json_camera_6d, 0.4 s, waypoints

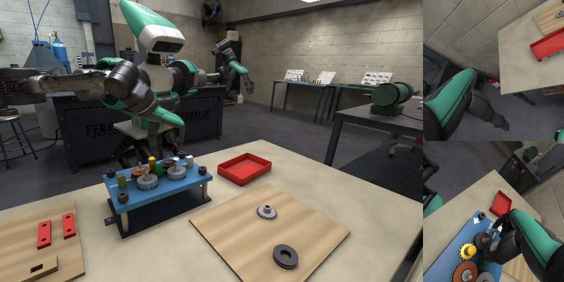R -122 24 577, -2 93 36, 76 -22 62, 37, tips 15 11 124, 15 82 126, 6 44 74, -10 40 66, -21 39 60. L 130 -246 996, -2 93 36, -83 -22 51, 96, tips 15 12 123, 21 -106 124, 4 -106 125, -13 -107 122, -28 -104 102. Base. Camera 383, 3 -93 -36
{"right": {"position": [-0.122, 0.024, 0.577], "rotation": [-0.655, -0.285, 0.700, 0.756, -0.219, 0.617], "gripper": 0.037, "thumb": [0.015, 0.011, 0.124], "index": [0.015, 0.082, 0.126], "middle": [0.006, 0.044, 0.074], "ring": [-0.010, 0.040, 0.066], "little": [-0.021, 0.039, 0.060]}, "left": {"position": [0.130, -0.246, 0.996], "rotation": [-0.552, 0.289, -0.782, -0.834, -0.217, 0.508], "gripper": 0.096, "thumb": [0.015, 0.012, 0.123], "index": [0.021, -0.106, 0.124], "middle": [0.004, -0.106, 0.125], "ring": [-0.013, -0.107, 0.122], "little": [-0.028, -0.104, 0.102]}, "base": [0.000, 0.000, 0.000]}

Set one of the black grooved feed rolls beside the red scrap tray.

{"right": {"position": [-0.123, 0.056, 0.589], "rotation": [-0.654, -0.293, 0.697, 0.756, -0.219, 0.617], "gripper": 0.036, "thumb": [0.015, 0.011, 0.124], "index": [0.015, 0.083, 0.125], "middle": [0.006, 0.044, 0.074], "ring": [-0.010, 0.040, 0.066], "little": [-0.021, 0.039, 0.059]}, "left": {"position": [0.130, -0.245, 0.996], "rotation": [-0.552, 0.290, -0.782, -0.834, -0.217, 0.508], "gripper": 0.096, "thumb": [0.015, 0.012, 0.123], "index": [0.021, -0.106, 0.124], "middle": [0.004, -0.106, 0.125], "ring": [-0.013, -0.107, 0.122], "little": [-0.028, -0.104, 0.102]}, "base": [0.000, 0.000, -0.001]}
